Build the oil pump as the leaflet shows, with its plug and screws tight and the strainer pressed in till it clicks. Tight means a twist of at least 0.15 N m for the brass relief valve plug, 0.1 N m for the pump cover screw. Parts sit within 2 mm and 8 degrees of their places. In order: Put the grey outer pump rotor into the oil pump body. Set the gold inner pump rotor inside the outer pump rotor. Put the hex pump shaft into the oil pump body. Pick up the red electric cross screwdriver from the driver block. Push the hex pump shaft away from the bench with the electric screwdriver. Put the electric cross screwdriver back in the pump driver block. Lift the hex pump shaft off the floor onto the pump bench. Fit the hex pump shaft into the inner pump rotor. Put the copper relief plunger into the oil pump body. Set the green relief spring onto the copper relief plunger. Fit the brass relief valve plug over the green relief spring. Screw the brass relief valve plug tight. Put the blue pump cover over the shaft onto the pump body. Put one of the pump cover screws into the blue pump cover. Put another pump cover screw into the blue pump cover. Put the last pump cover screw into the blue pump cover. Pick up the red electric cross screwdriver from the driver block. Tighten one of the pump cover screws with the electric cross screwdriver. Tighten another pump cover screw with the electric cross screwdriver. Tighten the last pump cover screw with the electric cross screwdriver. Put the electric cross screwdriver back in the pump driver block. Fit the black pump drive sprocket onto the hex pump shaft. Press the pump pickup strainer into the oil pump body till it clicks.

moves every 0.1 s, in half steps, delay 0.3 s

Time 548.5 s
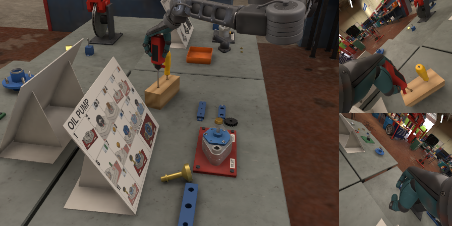C532 R487574681500600500402500481013t517527607i517567608m506543574r490541566e572572733 L492616541499600502587502451036t511477624i521427625m505426625r487433621e579565465

L500538498
L500530498
L500522498
L500516500
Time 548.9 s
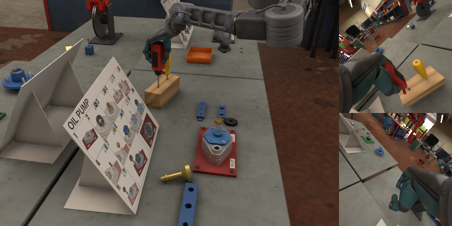C532 R487574681500600500402500481013t517527607i517567608m506543574r490541566e572572733 L492623541499600502587502451036t511477624i521427625m505426625r487433621e579568465

L500512500
hold
L498502500
hold
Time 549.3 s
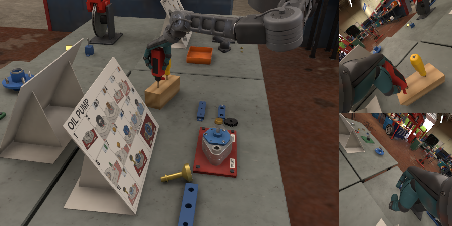C532 R487574681500600500402500481013t517527607i517567608m506543574r490541566e572572733 L492629541499600502587502451036t511477624i521427625m505426625r487433621e579570466

L500498500
Li500523493r500503500
hold
Lm500514496r500502500
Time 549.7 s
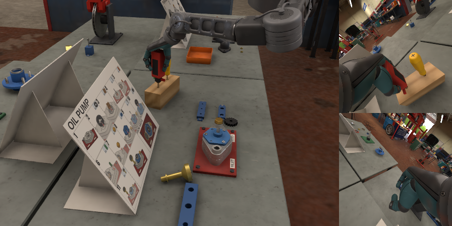C532 R487574681500600500402500481013t517527607i517567608m506543574r490541566e572572733 L492631541499600502587502451036t511477624i521427625m505426625r487433621e579571466

L500500500t501481495i499512497m500507498r500501500
Lt501500500i499500500m500501500r500499500
Lt500502500i499498500m500498500r500497500
Lt500504500i500496500m500496500r500495500
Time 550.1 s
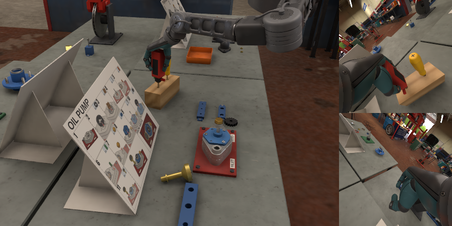C532 R487574681500600500402500481013t517527607i517567608m506543574r490541566e572572733 L492630541499600502587502451035t511477623i522427625m505426625r487434622e579571466

Lt501511500i500490500m499490500r500487500
Lt503513500i500488500m499489500r501485500
Lt503508501i500494500m499495500r501488500
Lm500501500
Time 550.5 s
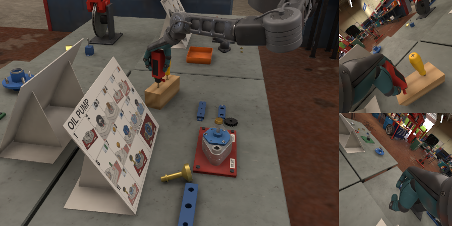C532 R487574681500600500402500481013t517527607i517567608m506543574r490541566e572572733 L492631541499600502587502451041t511480624i521425625m505423626r487431622e579571466

L500490500t501499500i500502500e499488498
L500470500
L498442500t501499500
L500418500
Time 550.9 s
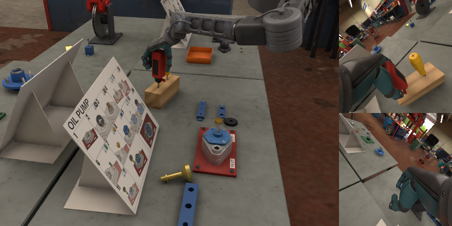C532 R487574681500600500402500481013t517527607i517567608m506543574r490541566e572572733 L492630541499600502587502451061t514491624i521415625m504415626r488416622e579571466

L500406500
L500412500
L500428500
L500448500
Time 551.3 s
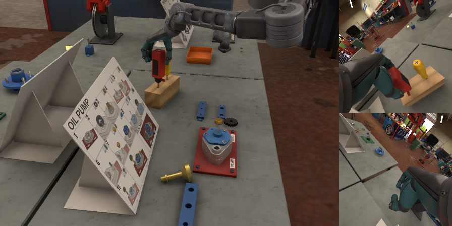C532 R487574681500600500402500481013t517527607i517567608m506543574r490541566e572572733 L492620541499600502587502451058t515490624i521416625m504417626r488416622e579567465

L500466500
hold
hold
L500500500
